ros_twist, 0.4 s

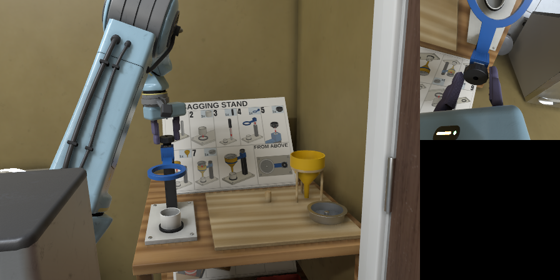R 529 -135 1062, 1 0 -100, -51 86 0, 48. Base. Camera -346 -194 1258, 97 -8 -23, -9 -99 -5

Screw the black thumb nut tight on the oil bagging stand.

twist: {linear: {x: -0.026, y: -0.032, z: 0.000}, angular: {x: 0.01, y: -0.01, z: 1.91}}
gripper: {position: 0.048}
cmd_vel: {linear: {x: 0.000, y: 0.000}, angular: {z: 0.000}}
